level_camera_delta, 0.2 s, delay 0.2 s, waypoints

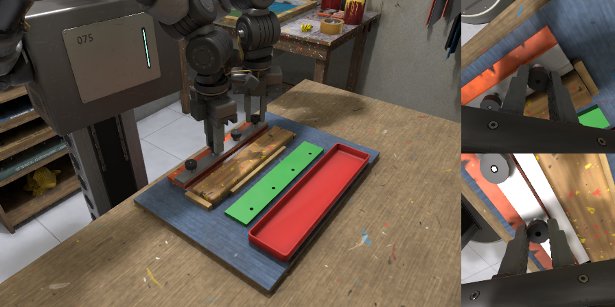R -42 440 638, 0 100 0, 54 0 -84, 23. L 52 441 755, 0 100 1, 100 0 4, 23. Camera 507, -1 59 81, 100 2 0

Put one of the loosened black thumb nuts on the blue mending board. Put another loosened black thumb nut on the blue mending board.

R500494500500500500477 L502494500499501500477
